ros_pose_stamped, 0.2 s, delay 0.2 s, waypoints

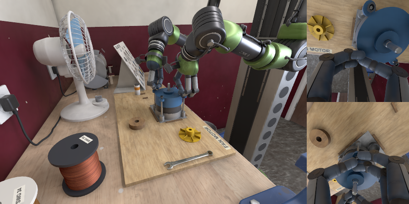R 546 42 109, 2 3 -100, -62 -78 -4, 0, tips 0 -9 126, 12 8 131, -12 -4 126. L 471 133 108, 0 -10 -99, 6 -99 10, 0, tips 0 10 126, 12 4 127, -12 -7 131. Base. Camera 721 562 322, -27 -86 -44, -95 32 -3
right_pose: {position: {x: 0.5462, y: 0.0418, z: 0.1091}, orientation: {x: -0.945, y: 0.328, z: -0.007, w: 0.017}}
right_gripper: {position: 0.0000}
right_thumb: {thumb_x: 0.0000, thumb_y: -0.0094, thumb_z: 0.1261}
right_index: {index_x: 0.0115, index_y: 0.0079, index_z: 0.1308}
right_middle: {middle_x: -0.0115, middle_y: -0.0044, middle_z: 0.1255}
left_pose: {position: {x: 0.4707, y: 0.1332, z: 0.1084}, orientation: {x: 0.998, y: 0.028, z: 0.000, w: 0.050}}
left_gripper: {position: 0.0000}
left_thumb: {thumb_x: 0.0000, thumb_y: 0.0097, thumb_z: 0.1263}
left_index: {index_x: 0.0115, index_y: 0.0044, index_z: 0.1266}
left_middle: {middle_x: -0.0115, middle_y: -0.0073, middle_z: 0.1310}
base: {forward: 0.0000, left: 0.0000, turn_left: 0.000}

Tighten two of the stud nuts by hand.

right_pose: {position: {x: 0.5438, y: 0.0367, z: 0.1096}, orientation: {x: -0.988, y: -0.156, z: 0.005, w: 0.022}}
right_gripper: {position: 0.0010}
right_thumb: {thumb_x: 0.0000, thumb_y: -0.0115, thumb_z: 0.1282}
right_index: {index_x: 0.0115, index_y: 0.0077, index_z: 0.1307}
right_middle: {middle_x: -0.0115, middle_y: 0.0014, middle_z: 0.1283}
left_pose: {position: {x: 0.4663, y: 0.1374, z: 0.1080}, orientation: {x: 0.868, y: 0.495, z: 0.024, w: 0.041}}
left_gripper: {position: 0.0003}
left_thumb: {thumb_x: 0.0000, thumb_y: 0.0097, thumb_z: 0.1276}
left_index: {index_x: 0.0115, index_y: -0.0004, index_z: 0.1284}
left_middle: {middle_x: -0.0115, middle_y: -0.0068, middle_z: 0.1305}
base: {forward: -0.0002, left: 0.0003, turn_left: 0.000}
